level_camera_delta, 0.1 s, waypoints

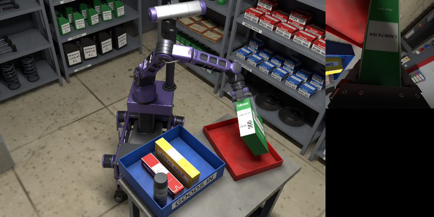R 443 1052 1108, 31 66 -68, 85 -51 -12, 70. Camera 1306, 2 67 74, 100 -2 0

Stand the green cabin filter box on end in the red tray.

R531515544477469534489
